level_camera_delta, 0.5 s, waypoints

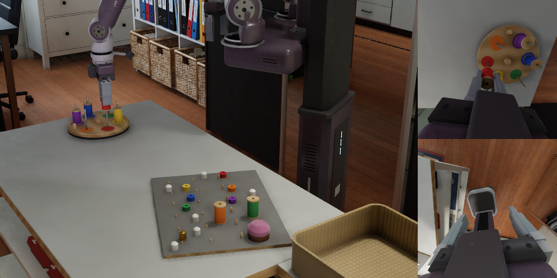R 24 572 2294, 0 100 0, 50 0 86, 94. L -327 670 1883, 0 100 0, -35 0 94, 26. Base. Camera 789, 0 39 92, 100 1 0

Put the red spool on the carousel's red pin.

R500500500500500500500 L501525500500500500474 B500500500
